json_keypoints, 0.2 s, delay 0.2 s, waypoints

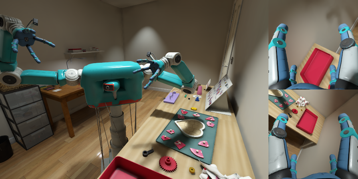R 302 -334 579, 57 63 -53, 68 -72 -12, 126, tips 0 -73 123, 72 0 123, 0 72 123, -72 0 123. L 383 131 433, 29 -91 -29, -95 -32 5, 126, tips 0 73 123, 73 0 123, 0 -73 123, -73 0 123. Base. Camera 959 -31 570, -92 19 -33, 21 98 -4
{"right": {"points": [233.5, -409.3, 642.0, 252.7, -281.3, 587.4, 352.1, -386.9, 570.2], "thumb": [0.0, -72.6, 123.2], "index": [72.4, 0.0, 123.3], "middle": [0.0, 72.4, 123.3], "ring": [-72.4, 0.0, 123.3]}, "left": {"points": [347.6, 240.2, 468.0, 313.9, 107.6, 436.1, 452.0, 154.6, 429.2], "thumb": [0.0, 72.7, 123.1], "index": [72.8, 0.0, 123.1], "middle": [0.0, -72.8, 123.1], "ring": [-72.8, 0.0, 123.1]}, "base": [0.0, 0.0, 0.000]}

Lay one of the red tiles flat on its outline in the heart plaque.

{"right": {"points": [230.7, -408.8, 642.4, 251.2, -281.0, 587.7, 349.7, -387.5, 570.8]}, "left": {"points": [345.8, 240.0, 468.5, 312.1, 107.4, 436.5, 450.3, 154.4, 430.0]}, "base": [27.6, -4.2, 0.080]}
